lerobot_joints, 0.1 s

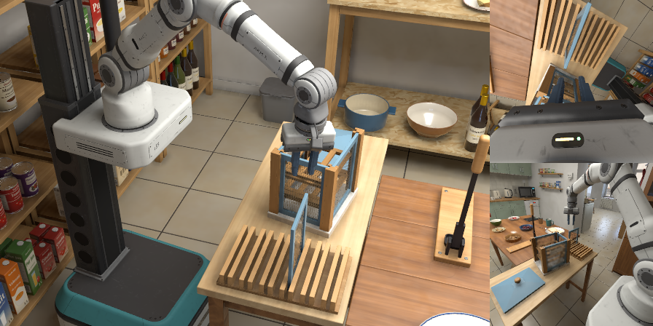R joints 17 40 72 2 73 40, 658 -177 280, -8 5 -100, -84 -54 4, 28. Torso joints 538. Camera 1003 -1265 1122, -33 74 -59, 91 41 0
{"j1.pos": 17.1, "j2.pos": 40.3, "j3.pos": 72.2, "j4.pos": 1.7, "j5.pos": 72.8, "j6.pos": 39.5, "grip.pos": 25, "t1.pos": 538.1}

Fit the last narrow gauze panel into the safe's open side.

{"j1.pos": 19.2, "j2.pos": 41.4, "j3.pos": 70.2, "j4.pos": 0.9, "j5.pos": 70.6, "j6.pos": 51.6, "grip.pos": 25, "t1.pos": 538.1}
